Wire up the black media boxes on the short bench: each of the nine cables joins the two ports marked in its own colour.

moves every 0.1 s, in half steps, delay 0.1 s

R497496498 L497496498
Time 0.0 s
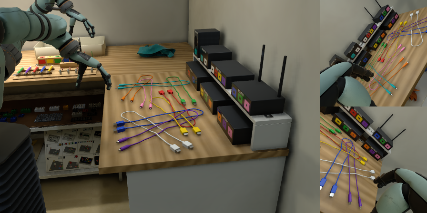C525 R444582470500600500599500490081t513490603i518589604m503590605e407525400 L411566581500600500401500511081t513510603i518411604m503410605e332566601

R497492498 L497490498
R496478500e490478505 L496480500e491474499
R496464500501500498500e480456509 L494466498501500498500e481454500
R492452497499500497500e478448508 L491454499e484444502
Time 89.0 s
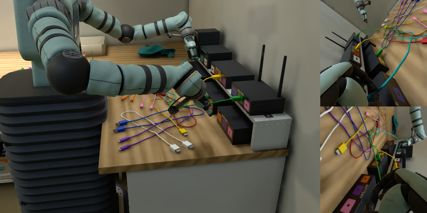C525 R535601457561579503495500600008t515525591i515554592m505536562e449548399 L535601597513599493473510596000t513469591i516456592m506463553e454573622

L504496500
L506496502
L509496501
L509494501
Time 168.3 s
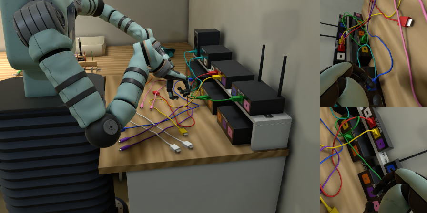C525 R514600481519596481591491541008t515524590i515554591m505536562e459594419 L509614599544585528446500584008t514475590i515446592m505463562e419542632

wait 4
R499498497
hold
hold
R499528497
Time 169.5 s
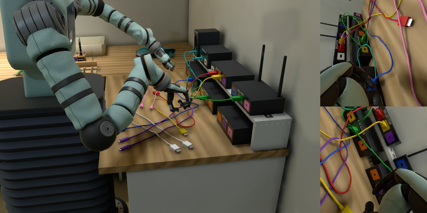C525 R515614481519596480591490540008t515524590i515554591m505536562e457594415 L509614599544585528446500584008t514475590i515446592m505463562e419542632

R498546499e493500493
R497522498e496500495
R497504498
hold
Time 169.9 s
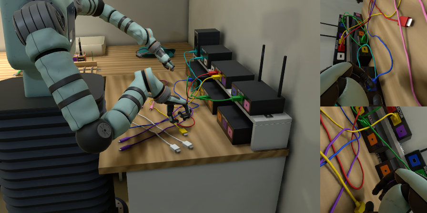C525 R515623481519596480591490540008t515524590i515554591m505536562e454594413 L509614599544585528446500584008t514475590i515446592m505463562e419542632

hold
R499514497
R501532498500502500500
R501532498
R498526499
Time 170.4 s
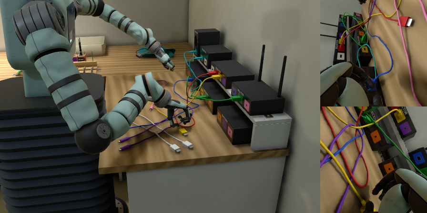C525 R515628481519596480591490540008t515524590i515554591m505536562e454594413 L509614599544585528446500584008t514475590i515446592m505463562e419542632

R498520496
R499514497
R498508499
hold
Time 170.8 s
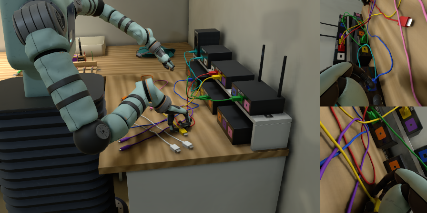C525 R515632481519596480591490540008t514525590i515554591m505536562e453594413 L509613599544585528446500584008t514475590i515446592m505463562e419542632

Rt501500501
Rt501500502
Rt501501502i500497500
Rt501504501i501495500
hold
Ri501495500
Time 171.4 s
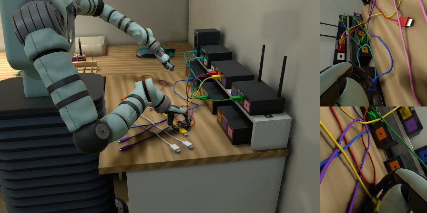C525 R515632481519596480591490540005t514526590i515552592m505536562e453594413 L509613599544585528446500584008t514475590i515446592m505463562e419542632

Ri500495500
Ri500495500
Rt501502501i500496500
Rt501503501i501496500
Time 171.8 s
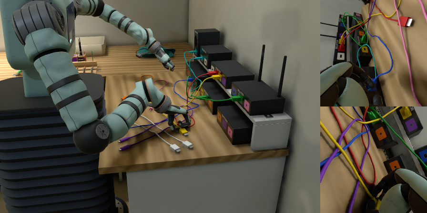C525 R515632481519596480591490540000t514529590i516546591m505536562e453594413 L509614599544585528446500584008t514475590i515446592m505463562e419542632

Rt501503499i501496498m500500499
Rt502509495i502491494m500500498
Rt502514492i502487491m500500497
R499498497t502513494i502488493m500500497
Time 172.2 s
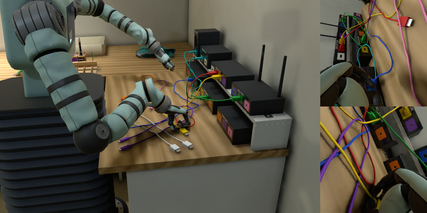C525 R515632481519596480591490540000t514530589i516544591m505536561e453594413 L509614599544585528446500584008t514475590i515446592m505463562e419542632

R498490499m500500497
R498482499t502510495i502490494m500500497
R497474498499500497500t501507497i501493496e508496498
R498468499t501505498i501494497m500500497
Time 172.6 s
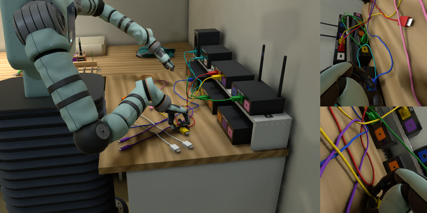C525 R515631481519596480591490540000t514531589i516544591m505536557e453595413 L509614599544585528446500584008t514475590i515446592m505463562e419542632

R499466497
R499478497m500500498
Rm500501498
hold
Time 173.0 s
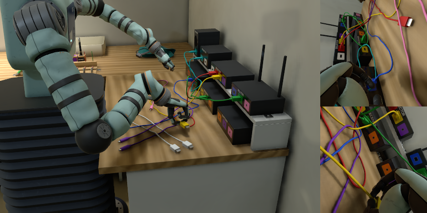C525 R515625481520596480591489540000t514531590i517544591m505536554e454594412 L509613599544585528446500584008t514475590i515446592m505463562e419542632

hold
R498464506500496500500
R500434519499490502500
R501432553500470504500e548482526
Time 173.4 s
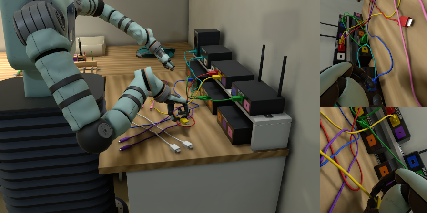C525 R515620482520596480590489542000t514531590i517544591m505537553e455594413 L509613599544585528446500584008t514475590i515446592m505463562e419542632

R502444589500450504500e569470533
R502456608498442503500t501507497e576464541
R501462613497438505500t502508496i501492495
R503464614497436505500t502509495i501491494
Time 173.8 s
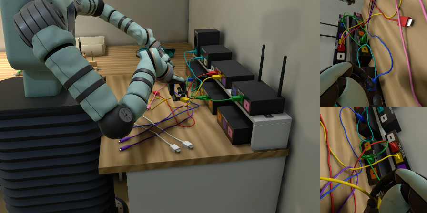C525 R515609502523596486569493572000t514531590i517544591m505537553e468589421 L509614599544585528445500584008t514475590i515446592m505463562e419542632

R502464615500436504500t502511495i502490494
R500464614498436503500t502512494i502489493
R501466613496436502500t502513493i502488492
R512476610498438503500
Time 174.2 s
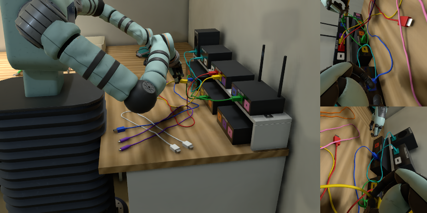C525 R516602528525597494528498596000t514531590i516543591m505537553e482578436 L509614599544585528445500584008t514475590i515446592m505463562e419542632

R525496602498444503500
R546534572500464500500
R562568537501482498500
R553584513
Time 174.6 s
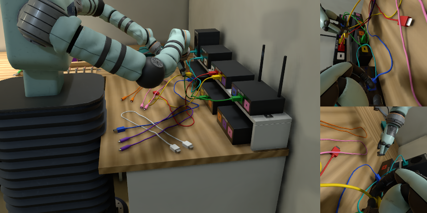C525 R523606547524597500495501600000t514531590i517543591m505537553e488568455 L509614599544585528445500584008t514475590i515446592m505463562e419542632

R537586502
R518572497
R505550496
R499526494t502511494i502489493
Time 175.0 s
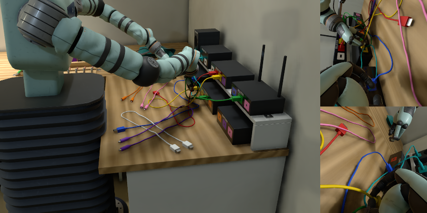C525 R530623549524597501493500600000t514531589i517543591m505537553e485570464 L509613599544585528446500584008t514475590i515446592m505463562e419542632

R498508496t502507497i501493496m500501499
Rt502505498i501494497
hold
Rt502506498
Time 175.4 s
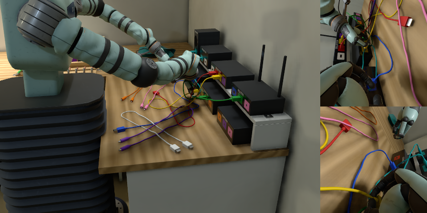C525 R530625549525597501493500600000t514531590i517543592m505538552e483571465 L509613599544585528446500584008t514475590i515446592m505463562e419542632

hold
hold
R499496497505504503500
R499496497512508508500
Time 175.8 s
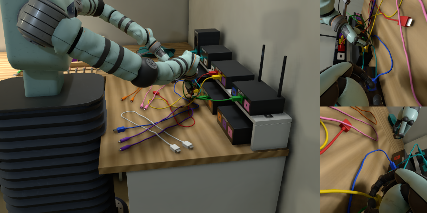C525 R530625549524597502493500600000t514531590i518543592m505538552e483571465 L509614599544585528446500584008t514475590i515446592m505463562e419542632

R499498497520512513500
R499500494527516517500
R499498494526516515500
R499498497521514511500t502507497i500493495
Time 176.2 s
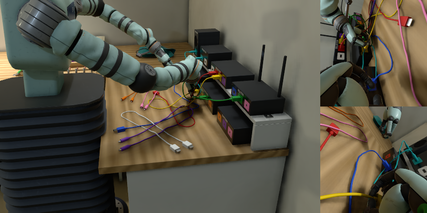C525 R530626549515598515505484599000t514531590i518544592m505538552e482574462 L509614599544585528446500584008t514475590i515446592m505463562e419542632

R499500497516510508500i500493496
R499498497513506506500t502506497i500494496
Rt502506498
hold
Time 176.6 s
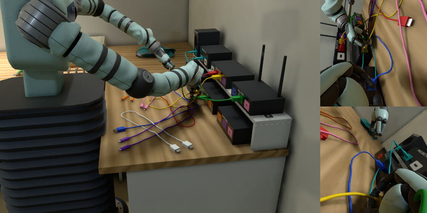C525 R530626549510596525512474596000t513531590i516544592m505538552e480577460 L509614599544585528446500584008t514475590i515446592m505463562e419542632

hold
R498502499504500500500
R501506498508500503500
R501504498506500502500
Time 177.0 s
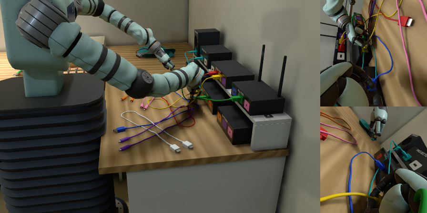C525 R531626549510596527512472595000t513531590i516544592m505538552e480578460 L509614599544585528446500584008t514475590i515446592m505463562e419542632

hold
R501496498
R504496498
R508494498
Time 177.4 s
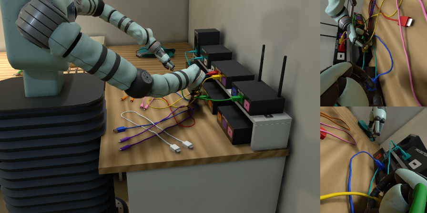C525 R531627549509595529512470595000t513531590i516544592m505538552e479578461 L509614599544585528446500584008t514475590i515446592m505463562e419542632

R510492499
R510492499t502507497i502493496
R511492498t502508496i502492495
Rt501510496i500490494
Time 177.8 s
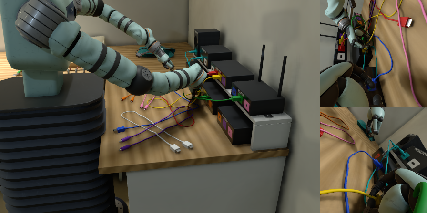C525 R533626550509595529512470595000t515531590i519543592m505538552e480576463 L509613599544585528446500584008t514475590i515446592m505463562e419542632

Rt501511495i500489493
R507496497t501512494i502488492
Rt501514493i502487491
hold
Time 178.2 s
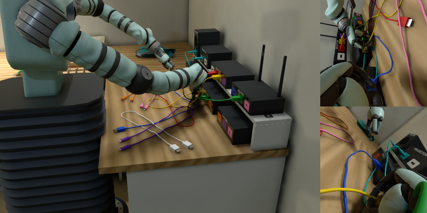C525 R533626550509595529512470595000t515531590i516543592m505538552e480576463 L509613599544585528446500584008t514475590i515446592m505463562e419542632

hold
R510494492
R513494491
R517494492
R519494493
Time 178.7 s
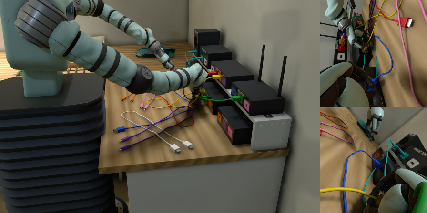C525 R533626550509595529512470595000t515531590i516543591m505538552e480576463 L509613599544585528446500584008t514475590i515446592m505463562e419542632

hold
hold
R508496495
R503496495
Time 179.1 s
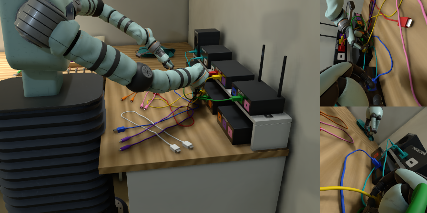C525 R534626550509595529512470595000t515531589i517543591m505538552e480575464 L509613599544585528446500584008t514475590i515446592m505463562e420542632

R502496494
hold
hold
Rt501513493m500499501
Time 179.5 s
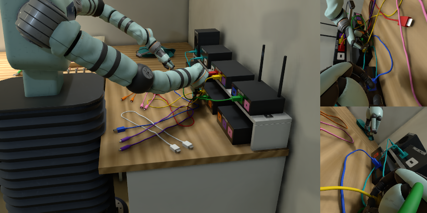C525 R534626550510595529512470595000t515531589i516543591m505538552e480575464 L509614599544585528446500584008t514475590i515446592m505463562e420542632

Rt501509496i501493495m500499503
Rt500500499i500503498m500498506
Rt500495501i499510500m500501507
Rt499493501i498510500m500499507
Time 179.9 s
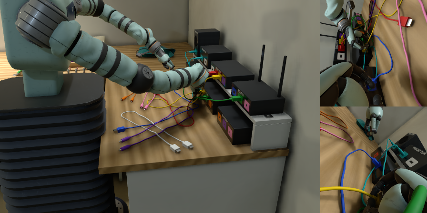C525 R534626550509595528512470595000t515531589i517546591m505537556e480575464 L509613599544585528446500584008t514475590i515446592m505463562e419542632

Rt499493501i498510501m500500505
Rt499495501i497509502
Ri497508502
Ri497507502
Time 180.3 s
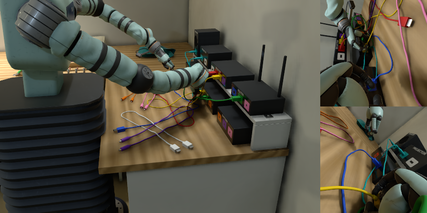C525 R534626549509595528512471595008t514524591i515552590m505537562e480575463 L509613599544585528446500584008t514475590i515446592m505463562e419542632

Ri497507502
R502492497
R480472494i499499501
R455450488t500501500i500496500
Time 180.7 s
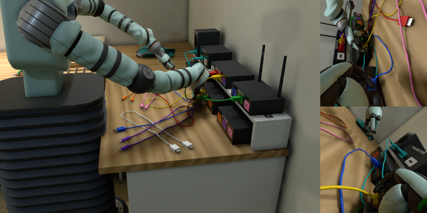C525 R534625549509595529513470595012t514523591i514559592m505537563e481575463 L510614599544585528446500584008t514475590i515446592m505463562e419542632

R435442472498500499500i501495499
R425446454498500496500
R455452426495498492500
R492460402490498489500t500501500
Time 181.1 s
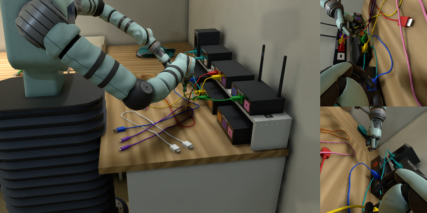C525 R522614542512595527512472595009t514524591i515554592m505537563e480581447 L509613599544585528446500584008t514475590i515446592m505463562e419541632

R509472389489498488500
R514480383490498486500
R512486382491498485500
R511488383489498484500e478486412
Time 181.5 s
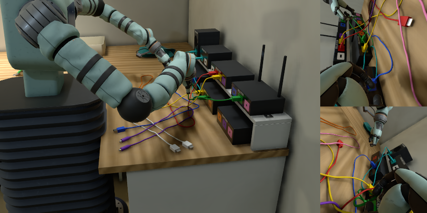C525 R525609518523595520508477597008t514525591i515554592m505537563e479579426 L510614599544585528446500584008t514475590i515446592m505463562e419542632

R512488382489498484500e473482416
R512488382489498484500e470476417
R512488382489498484500e466470419
R512490382489496484500e463468424
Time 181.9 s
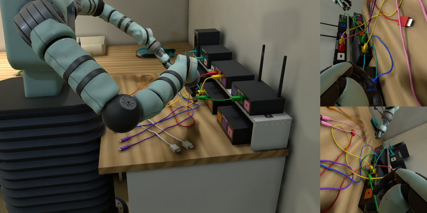C525 R529606492535593514505484599008t514525591i515554592m505537563e474575406 L509614599544585528446500584008t514475590i515446592m505463562e419541632

R514490383489496484500e460466429
R512488384491498485500e458466435
R512488384491498485500
R512490384490496482500
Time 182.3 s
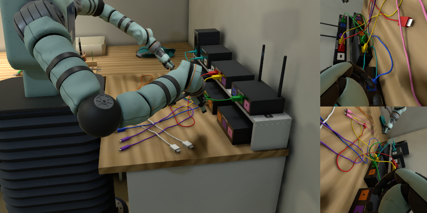C525 R533604466546589508501490600008t514525591i515554592m505537563e465568390 L509614599544585528446500584008t514475590i515446592m505463562e419541632

R514490385490496482500
R513490387492496483500
R512490393491496485500
R510490407491496485500
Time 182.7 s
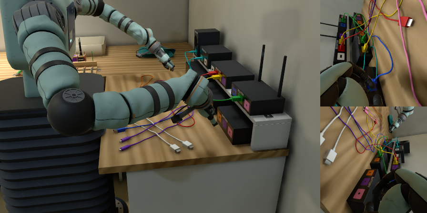C525 R537602441557582505496497600008t514525591i515554592m505537563e454560378 L509613599544585528446500584008t514475590i515446592m505463562e419541632

R505492444
R500496481498500496500
hold
hold
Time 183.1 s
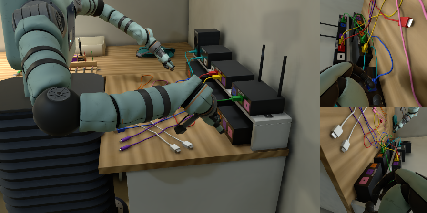C525 R538601431562579503495500600008t514525591i515554592m505537563e450558375 L509613599544585528446500584008t514475590i515446592m505463562e419542632

hold
hold
R497498501
hold
hold
R499496502
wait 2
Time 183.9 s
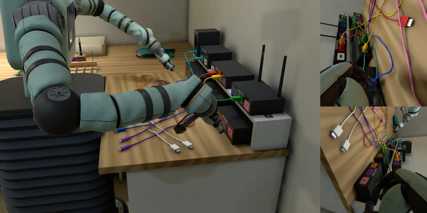C525 R538601431562579503495500600008t514525591i515554592m505537563e450558375 L509613599544585528446500584008t514475590i515446592m505463562e419542632

B500496500
B499484499
B499469498
L499492487503500499500 B498456497
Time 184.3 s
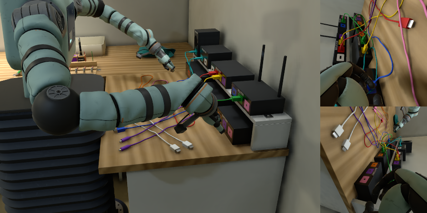C525 R538601428562579502495501600008t514525591i515554592m505537563e450558372 L510614596544585528446501584008t514475590i515446592m505463562e420542629

B498449496
L499492490 B498448496
B498453497
R496494509 B499465498
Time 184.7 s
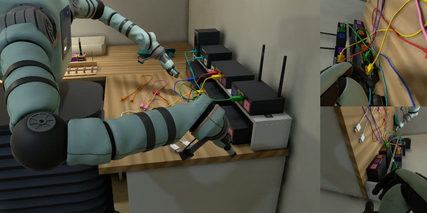C525 R540602402562579503496500600008t514525591i515554592m505537563e451558351 L514613570545585529447500585008t514475590i515446592m505463562e423542608

B500481499
hold
hold
hold
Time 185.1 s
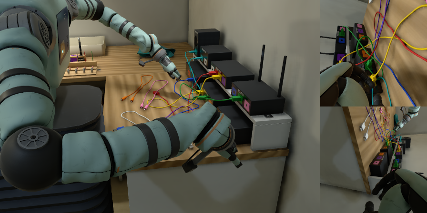C525 R541602396562579502496500600008t514525591i515554592m505537563e452558341 L515613564545585528447500585008t514475590i515446592m505463562e425541598

hold
hold
hold
hold
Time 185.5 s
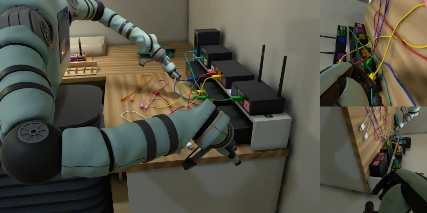C525 R541601396562579502497500600008t514525591i515554592m505537563e451558341 L515613564545585528447500585008t514475590i515446592m505463562e425542599

hold
hold
L479472499
L463444495
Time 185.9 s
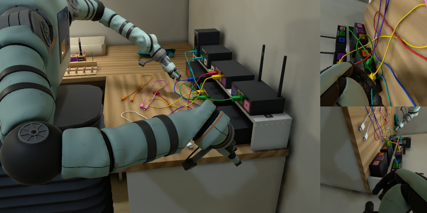C525 R541601396562579502496500600008t514525591i515554592m505537563e451558341 L514613564545585528447500585008t514475590i515446592m505463562e425542599

L450426492
L442418491
L445422493
L456436495
